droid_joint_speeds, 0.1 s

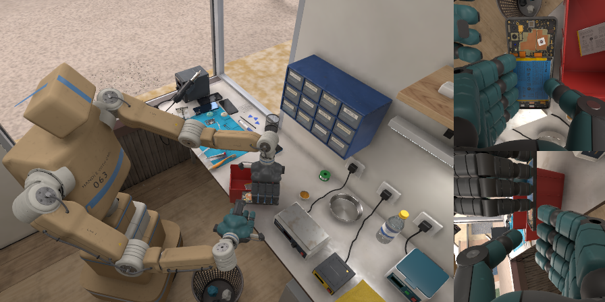R joints 44 10 66 76 -83 103, 655 25 176, 9 92 -39, 8 -39 -92, 22, tips 0 -25 180, 43 23 184, 14 23 184, -14 23 184, -43 23 184. L joints 71 12 39 -151 99 107, 739 125 167, 7 -24 -97, -6 97 -24, 41, tips 0 37 181, 43 -30 184, 14 -30 184, -14 -30 184, -43 -30 184. Torso joints 423. Camera 715 -584 1213, -13 66 -74, 98 19 -1

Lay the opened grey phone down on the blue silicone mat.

[-0.01, 0.00, 0.02, 0.00, 0.00, 0.01, 0.86, 0.000, 0.000, 0.000, 0.000, 0.000, 0.000, 0.000, 0.000, 0.000, 0.000, 0.000, 0.000, 0.000, 0.000, 0.000, -0.22, 0.06, 0.98, 0.16, -0.07, -0.54, 0.83, 0.000, -0.020, -0.012, 0.000, 0.009, 0.000, 0.000, 0.009, 0.000, 0.000, 0.009, 0.000, 0.000, 0.009, 0.000, 0.000]
